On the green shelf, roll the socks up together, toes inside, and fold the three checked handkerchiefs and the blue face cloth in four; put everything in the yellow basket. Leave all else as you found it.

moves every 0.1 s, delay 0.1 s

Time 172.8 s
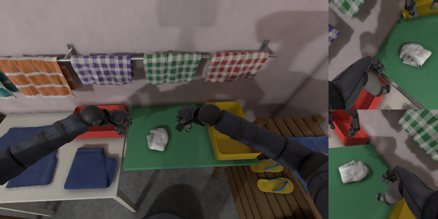C550 R526643346500600500452500588037t515521624i521573626m504573626r487574621l472576609e605599284 L457648346499600496458496409044t515483624i521424625m504423625r488423622l473421609e388595270 E500550

R524504493500487501500t500498500l501502500 L527506508496487501500t500499500i500501500m500501500
R520504492500489500500 L529507509495487501500
R517504492500490500500i500501500m500501500r500501500l500501500 L531508510495486501500
R516504492500489500500 L532508510495486501500
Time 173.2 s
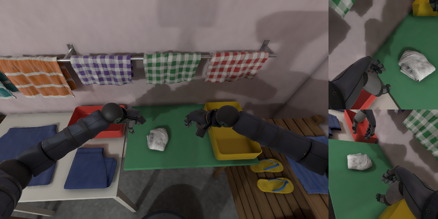C550 R536645343500600500436500577041t515519624i521574626m504575626r487575621l473578609e616592279 L468651350499599489477489403043t515482624i521424625m504424625r487423622l473421609e400603278 E500550

R516504492500489500500t500499500i500501500r500501500l500501500 L532508510495486501500r500501500l500501500
R515504493499489500500 L532508510495486501500
R515505493499489500500t500499500i500501500m500501500r500501500 L532509509494486501500
R516505492500490500500 L532509510494486500500e541501517
